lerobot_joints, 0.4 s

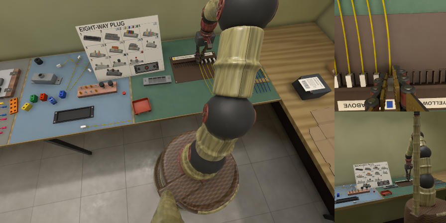R joints 34 15 27 85 0 52 -16, 528 -332 51, 0 0 -100, 30 95 0, 9. Torso joints 29. Base. Camera 29 159 737, 37 -20 -91, -47 -88 0
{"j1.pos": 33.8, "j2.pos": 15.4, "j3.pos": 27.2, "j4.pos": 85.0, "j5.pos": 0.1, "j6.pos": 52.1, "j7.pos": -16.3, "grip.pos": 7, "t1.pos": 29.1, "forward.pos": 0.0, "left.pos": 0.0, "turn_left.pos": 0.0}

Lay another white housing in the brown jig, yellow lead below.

{"j1.pos": 33.8, "j2.pos": 16.5, "j3.pos": 28.0, "j4.pos": 84.9, "j5.pos": 0.1, "j6.pos": 50.4, "j7.pos": -16.8, "grip.pos": 5, "t1.pos": 29.1, "forward.pos": 0.0, "left.pos": 0.0, "turn_left.pos": 0.0}
